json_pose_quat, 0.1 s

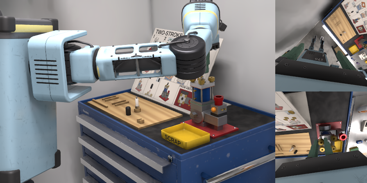R 395 -539 192, 0 0 -100, -45 -89 0, 19. L 361 -10 478, 0 0 -100, 0 -100 0, 110. Base. Camera -997 -889 558, 88 37 -29, 37 -93 -6
{"right": {"position": [0.395, -0.539, 0.192], "rotation": [0.001, 0.973, -0.229, 0.002], "gripper": 0.019}, "left": {"position": [0.361, -0.010, 0.478], "rotation": [0.001, -1.000, 0.000, -0.002], "gripper": 0.110}, "base": [0.000, 0.000, 0.000]}

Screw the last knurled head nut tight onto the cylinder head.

{"right": {"position": [0.395, -0.539, 0.187], "rotation": [0.000, 0.973, -0.229, 0.002], "gripper": 0.008}}
